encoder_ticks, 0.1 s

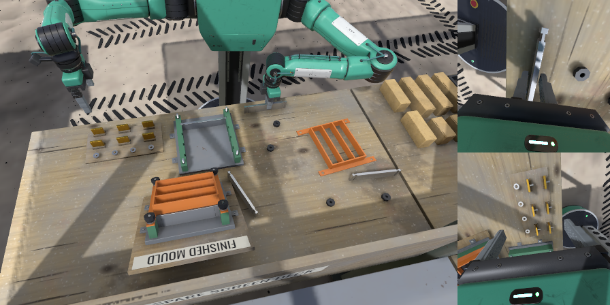R joints 109 72 -89 95 -82 108 -76, 538 -496 278, 0 0 -100, -98 -18 0, 110. L joints 80 42 -96 138 75 -88 16, 353 136 37, 0 0 -100, 99 16 0, 21. Torso joints 607. Base. Camera 1188 -58 953, -54 2 -84, 1 100 1
3283,2865,1033,3131,1110,3273,1184,110,2954,2530,958,3623,2903,1052,2234,21,607,0,0,2048

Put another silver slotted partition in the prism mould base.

3283,2865,1033,3131,1110,3273,1183,110,2946,2530,952,3619,2891,1055,2233,21,607,0,0,2048
